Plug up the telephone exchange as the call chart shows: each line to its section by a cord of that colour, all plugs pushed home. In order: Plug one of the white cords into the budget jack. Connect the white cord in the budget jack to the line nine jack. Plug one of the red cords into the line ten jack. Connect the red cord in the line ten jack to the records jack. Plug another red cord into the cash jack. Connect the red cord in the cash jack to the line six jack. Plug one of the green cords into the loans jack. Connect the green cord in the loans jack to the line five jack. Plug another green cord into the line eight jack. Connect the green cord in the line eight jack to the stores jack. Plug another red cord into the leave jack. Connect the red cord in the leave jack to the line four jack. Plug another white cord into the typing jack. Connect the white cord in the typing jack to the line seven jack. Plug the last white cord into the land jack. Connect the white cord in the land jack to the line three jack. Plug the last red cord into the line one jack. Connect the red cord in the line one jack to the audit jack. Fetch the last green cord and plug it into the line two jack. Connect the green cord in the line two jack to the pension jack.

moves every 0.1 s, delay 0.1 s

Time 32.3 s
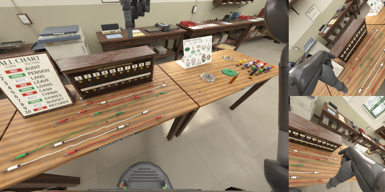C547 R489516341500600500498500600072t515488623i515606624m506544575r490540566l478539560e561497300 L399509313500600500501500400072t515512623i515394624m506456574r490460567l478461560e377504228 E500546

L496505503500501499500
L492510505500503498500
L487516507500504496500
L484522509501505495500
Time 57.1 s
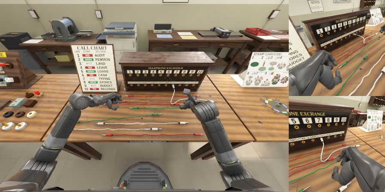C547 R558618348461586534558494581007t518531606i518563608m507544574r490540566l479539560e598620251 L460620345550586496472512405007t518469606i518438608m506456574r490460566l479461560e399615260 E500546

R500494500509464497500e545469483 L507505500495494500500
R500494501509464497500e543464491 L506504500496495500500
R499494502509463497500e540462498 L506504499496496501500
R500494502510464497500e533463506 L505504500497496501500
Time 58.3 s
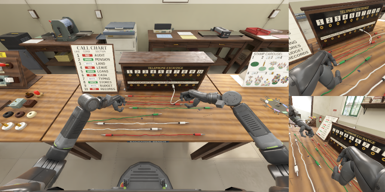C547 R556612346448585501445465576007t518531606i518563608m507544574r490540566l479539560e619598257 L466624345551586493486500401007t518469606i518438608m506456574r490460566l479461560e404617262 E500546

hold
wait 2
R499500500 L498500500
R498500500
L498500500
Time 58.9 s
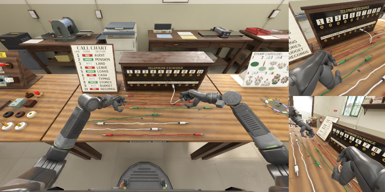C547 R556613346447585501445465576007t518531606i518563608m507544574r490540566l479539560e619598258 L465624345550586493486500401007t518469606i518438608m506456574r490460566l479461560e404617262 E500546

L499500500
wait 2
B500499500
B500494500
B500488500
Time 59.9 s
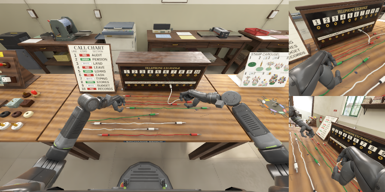C547 R556612346448585501445465576007t518531606i518563608m507544574r490540566l479539560e621598258 L466625345551586493486500401007t518469606i518438608m506456574r490460566l479461560e406617262 E500546

B500459500
B499454500
B499449500
B500445500
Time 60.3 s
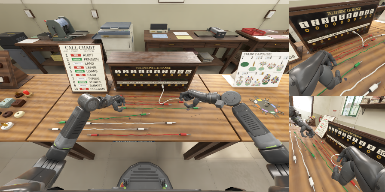C547 R556612346448585501445465576007t518531606i518563608m507544574r490540566l479539560e623598257 L465625345551586493486500401007t518469606i518438608m506456574r490460566l479461560e407617262 E500546

B500442501
B500439501
B500438500
B500436500
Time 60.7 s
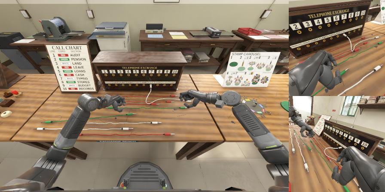C547 R556613346447585501445465576007t518531606i518563608m507544574r490540566l479539560e622598258 L465625345550586493486500401007t518469606i518438608m506456574r490460566l479461560e407617262 E500546

B499433500
B499432500
B500431500
B500434500
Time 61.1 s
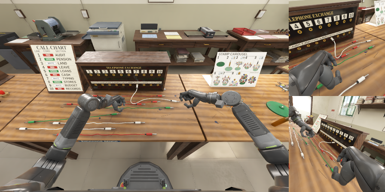C547 R556612346448585501445465576007t518531606i518563608m507544574r490540566l479539560e623598258 L465625345551586493486500401007t518469606i518438608m506456574r490460566l479461560e407617262 E500546

B500435500
B500436501
B500438501
B499441500
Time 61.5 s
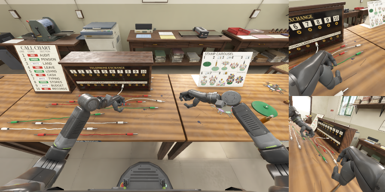C547 R556613346447585501445465576007t518531606i518563608m507544574r490540566l479539560e622598258 L465625345550586493486500401007t518469606i518438608m506456574r490460566l479461560e407617262 E500546

B499444500
B500448500
B500451500
B500456500
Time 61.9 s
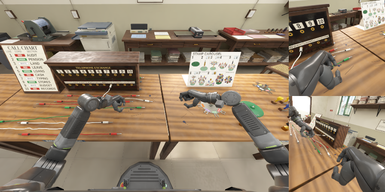C547 R555612346447585501445465576007t518531606i518563608m507544574r490540566l479539560e621598258 L465624345550586493486500401007t518469606i518438608m506456574r490460566l479461560e406617262 E500546

B500462500
B500468500
B500473500
B500479500
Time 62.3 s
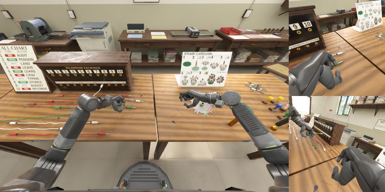C547 R555613346447585501445465576007t518531606i518563608m507544574r490540566l479539560e619598258 L465625345550586493486500401007t518469606i518438608m506456574r490460566l479461560e404617262 E500546

B500485500
B499491500
hold
hold
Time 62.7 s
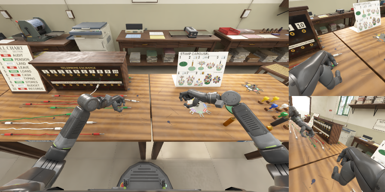C547 R555613346447585501445465576007t518531606i518563608m507544574r490540566l479539560e618598258 L465625345550586493486500401007t518469606i518438608m506456574r490460566l479461560e403617261 E500546

hold
hold
hold
hold
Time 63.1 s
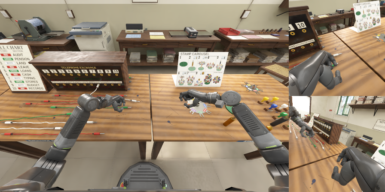C547 R556612346448585501445465576007t518531606i518563608m507544574r490540566l479539560e619598258 L465625345551586493486500401007t518469606i518438608m506456574r490460566l479461560e404617262 E500546

hold
hold
L499504508
L498509518500501500500
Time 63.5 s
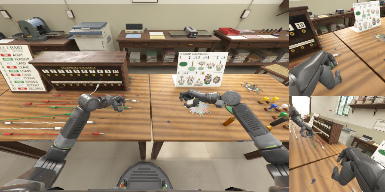C547 R556613346447585501445465576007t518531606i518563608m507544574r490540566l479539560e619598258 L465625345550586493486500401007t518469606i518438608m506456574r490460566l479461560e404617262 E500546

L498515530
L498519539500502500500
L498523546
L497524548501502500500
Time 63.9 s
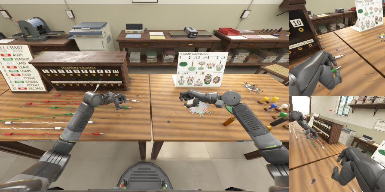C547 R556613346447585501445465576007t518531606i518563608m507544574r490540566l479539560e619598258 L464632359550586491483499401007t518469606i518438608m506456574r490460566l479461560e409615272 E500546

L497522544
L498519539501501500500
L498514528
L498509518
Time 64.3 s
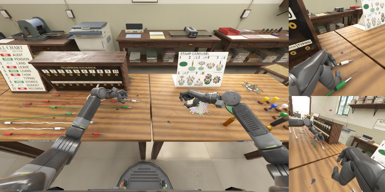C547 R556613346448585501445465576007t518531606i518563608m507544574r490540566l479539560e619598257 L463641376550586490481500402007t518469606i518437608m506456574r490460566l479461560e416611283 E500546

L499503508501500501500
L499500502
hold
hold
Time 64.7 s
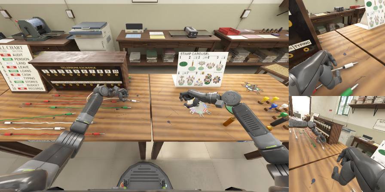C547 R556613346447585501445465576007t518531606i518563608m507544574r490540566l479539560e619598257 L463643380550586490481500402007t518469606i518437608m506456574r490460566l479461560e417611285 E500546

hold
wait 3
L509504499500501499500
L518510500
L520514501
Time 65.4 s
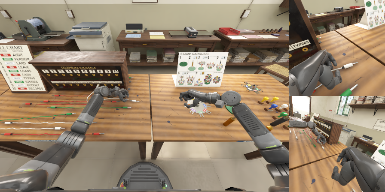C547 R556613346447585501445465576007t518531606i518563608m507544574r490540566l479539560e619598257 L467645380550586490480500402007t518469606i518437608m506456574r490460566l479461560e419611285 E500546

L513515501
L507514500
L502513499
L500508499
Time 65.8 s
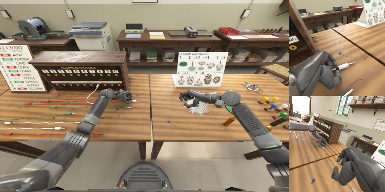C547 R556613346447585501445465576007t518531606i518563608m507544574r490540566l479539560e619598257 L471651380550586490480500402007t518469606i518437608m506456574r490460566l479461560e422612286 E500546

hold
hold
Lt499498500i500502500
Lt499495500i500504500
